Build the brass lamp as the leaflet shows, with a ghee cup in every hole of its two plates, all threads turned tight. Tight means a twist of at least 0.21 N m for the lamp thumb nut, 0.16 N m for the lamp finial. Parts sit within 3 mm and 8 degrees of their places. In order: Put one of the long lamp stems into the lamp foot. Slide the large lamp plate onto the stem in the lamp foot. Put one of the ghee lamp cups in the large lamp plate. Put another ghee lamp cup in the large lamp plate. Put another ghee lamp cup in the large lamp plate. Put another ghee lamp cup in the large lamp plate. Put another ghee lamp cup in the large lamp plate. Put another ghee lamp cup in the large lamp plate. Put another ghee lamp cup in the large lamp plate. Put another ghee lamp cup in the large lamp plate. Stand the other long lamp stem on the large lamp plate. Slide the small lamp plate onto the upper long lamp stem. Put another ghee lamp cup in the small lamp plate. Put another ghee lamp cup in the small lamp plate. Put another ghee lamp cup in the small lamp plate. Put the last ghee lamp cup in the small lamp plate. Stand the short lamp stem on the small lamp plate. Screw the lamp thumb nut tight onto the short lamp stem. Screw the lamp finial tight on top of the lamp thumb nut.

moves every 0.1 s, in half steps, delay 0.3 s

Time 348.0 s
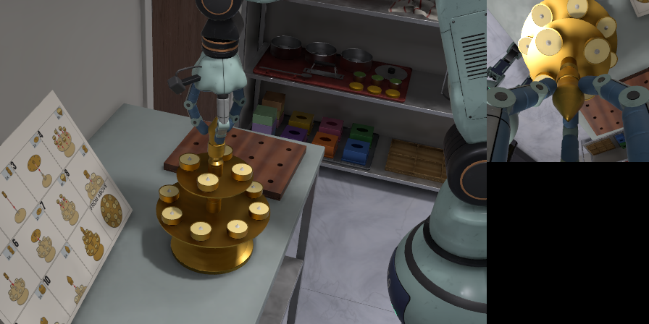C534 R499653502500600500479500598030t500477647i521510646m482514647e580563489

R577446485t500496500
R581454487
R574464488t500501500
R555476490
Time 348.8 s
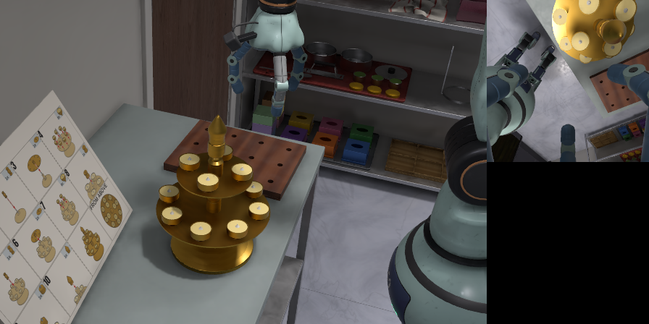C534 R521632498500600500479500598090t500447646i546526647m454527647e606558484

hold
hold
hold
hold
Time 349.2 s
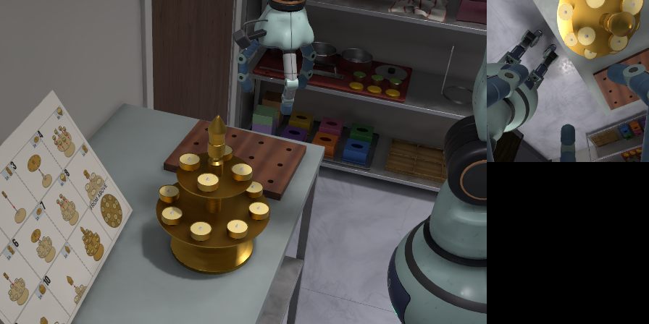C534 R524631498500600500479500598090t500447646i546526647m454527647e609558484

hold
hold
hold
hold
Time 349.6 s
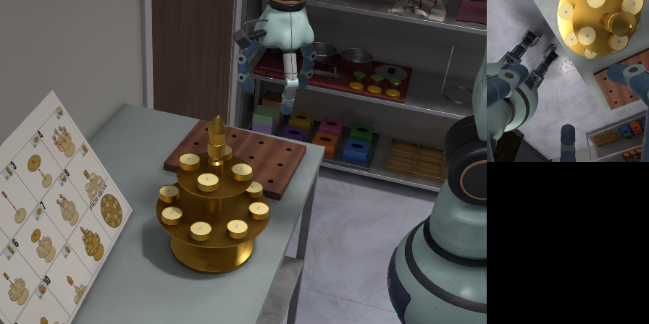C534 R524631498500600500479500598090t500447646i546526647m454527647e609558484

hold
hold
hold
hold
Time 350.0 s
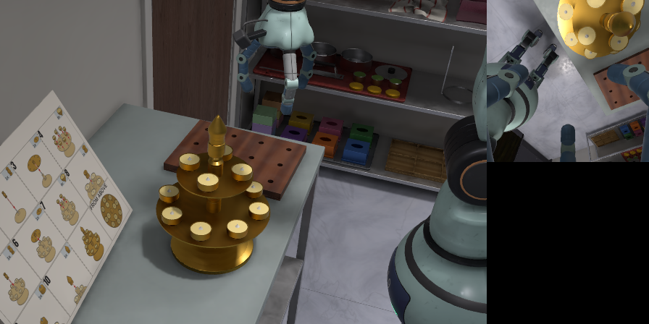C534 R524631498500600500479500598090t500447646i546526647m454527647e609558484

done
